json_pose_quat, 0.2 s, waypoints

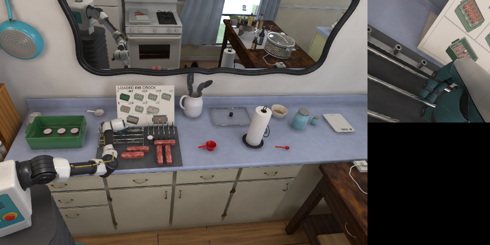R 466 -623 43, 0 1 -100, 89 -46 0, 6, tips 15 36 124, 23 57 125, 6 57 126, -10 40 66, -22 39 59. Base. Camera -809 -356 1312, 64 -38 -66, -45 -89 7
{"arm": {"position": [0.466, -0.623, 0.043], "rotation": [0.002, -0.854, -0.520, -0.001], "gripper": 0.006, "thumb": [0.015, 0.036, 0.124], "index": [0.023, 0.057, 0.125], "middle": [0.006, 0.057, 0.126], "ring": [-0.010, 0.040, 0.066], "little": [-0.022, 0.039, 0.059]}, "base": [0.000, 0.000, 0.000]}

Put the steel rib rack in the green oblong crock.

{"arm": {"position": [0.465, -0.623, 0.035], "rotation": [-0.002, -0.854, -0.520, 0.001], "gripper": 0.001, "thumb": [0.015, 0.041, 0.124], "index": [0.024, 0.051, 0.125], "middle": [0.007, 0.057, 0.125], "little": [-0.021, 0.039, 0.059]}, "base": [0.001, 0.001, 0.001]}
